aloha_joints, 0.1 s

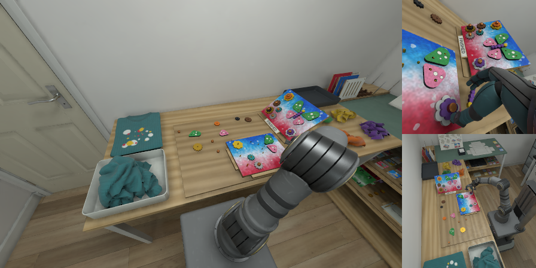R joints 70 15 5 109 31 25 -49, 303 -404 80, 0 0 -100, 75 -66 0, 60, tips 12 0 104, 17 73 105, 4 73 105. Torso joints 449. Base. Camera 17 138 622, 67 -17 -72, -25 -97 0
[1.228, 0.266, 0.095, 1.900, 0.550, 0.440, -0.862, 0.75, 0.012, 0.000, 0.104, 0.017, 0.073, 0.105, 0.004, 0.073, 0.105, 0.449, 0.000, 0.000, 0.000]

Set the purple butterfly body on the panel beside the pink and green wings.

[1.270, 0.359, 0.103, 1.729, 0.552, 0.561, -0.949, 0.96, 0.012, -0.006, 0.104, 0.017, 0.083, 0.105, 0.004, 0.083, 0.105, 0.449, 0.000, 0.000, 0.000]
